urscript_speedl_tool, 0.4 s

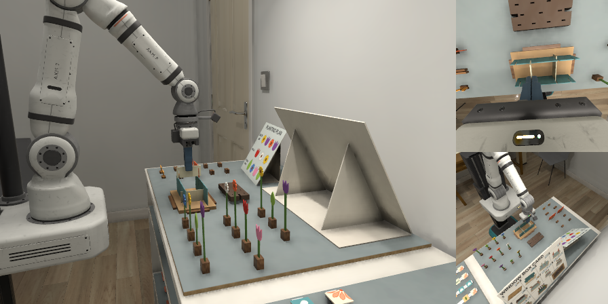R -122 253 978, 0 100 0, 29 0 -96, 1. Camera 359, 0 21 98, 100 1 0

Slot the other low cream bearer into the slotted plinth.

speedl(in_tool([-0.002, -0.002, 0.027, 0.00, 0.00, 0.00]), a=5)
rq_move(255)
